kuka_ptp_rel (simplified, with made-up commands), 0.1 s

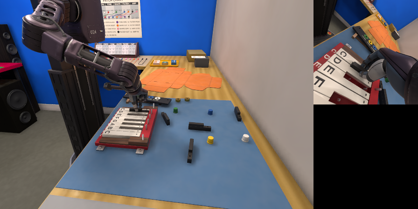R joints 68 53 -97 78 124 -58 -97, 454 -216 43, 4 2 -100, -21 98 1, 8, tips 13 28 104, 20 48 106, 5 49 105, -8 35 48, -18 35 43. Torso joints 713. Base. Camera 772 -749 374, -35 82 -46, 92 39 -2

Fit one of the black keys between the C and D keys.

PTP_REL {A1 0.07, A2 0.04, A3 0.01, A4 0.12, A5 -0.05, A6 -0.01, A7 0.13}
GRIP(12.0)
SET_thumb({thumb_x -0.4, thumb_y -2.5, thumb_z 0.1})
SET_index({index_x 0.0, index_y 2.7, index_z 0.2})
SET_middle({middle_x -0.2, middle_y 3.1, middle_z 0.0})
